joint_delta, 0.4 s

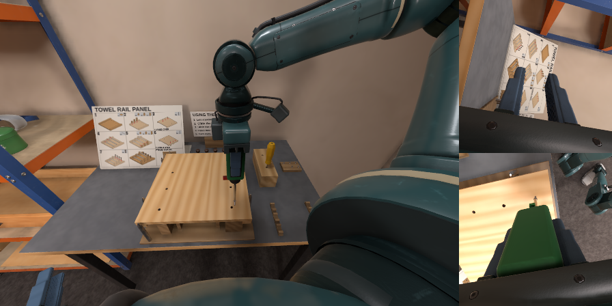R joints -24 137 41 126 129 -73 -5, 330 -202 293, -2 -2 -100, -88 48 1, 42. L joints 20 65 -82 130 -65 -74 22, 395 236 111, 100 -2 -2, 2 1 100, 26. Torso joints 361. Base. Head -32 38. Camera 103 -46 541, 67 -42 -62, -53 -85 0

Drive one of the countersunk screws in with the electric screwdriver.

R492507504494500506498490 L500500500499500500501500 B500500500
